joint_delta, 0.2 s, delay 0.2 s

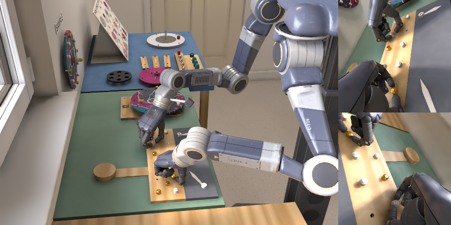R joints -1 21 -35 85 20 -66 -13, 466 53 -5, 0 0 -100, 65 76 0, 7, tips 18 31 106, 18 63 107, 6 43 74, -10 40 66, -22 39 60. L joints 96 43 -107 105 62 -58 -37, 391 227 -5, 0 0 -100, -68 73 0, 8, tips 18 -30 106, 18 -63 107, 6 -43 74, -10 -40 66, -21 -39 60. Torso joints 596. Base. Camera 358 1080 760, 4 -85 -52, -100 -5 -1

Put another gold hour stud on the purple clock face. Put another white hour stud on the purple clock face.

R500500500498500500500495t500502499i500496499m500500500r500500500l500500500 L499500499499499500500495t500497501i500502501m500500500r500500500l500500500 B500500500
